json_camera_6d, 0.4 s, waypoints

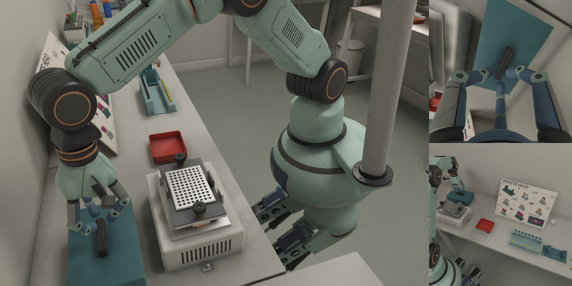R -217 142 596, -1 81 58, -98 10 -15, 23, tips 0 -20 144, 16 10 143, -17 10 143. Base. Camera 587, 0 -81 -59
{"arm": {"position": [-0.217, 0.142, 0.596], "rotation": [0.176, 0.577, -0.798, -0.984, 0.096, -0.148], "gripper": 0.023, "thumb": [0.000, -0.020, 0.144], "index": [0.016, 0.010, 0.143], "middle": [-0.017, 0.010, 0.143]}, "base": [0.000, 0.000, 0.000]}

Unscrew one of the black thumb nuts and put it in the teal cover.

{"arm": {"position": [-0.182, 0.095, 0.620], "rotation": [-0.441, 0.527, -0.726, -0.897, -0.261, 0.356], "gripper": 0.039, "thumb": [0.000, -0.027, 0.147], "index": [0.024, 0.013, 0.146], "middle": [-0.023, 0.013, 0.146]}, "base": [0.000, 0.000, 0.000]}
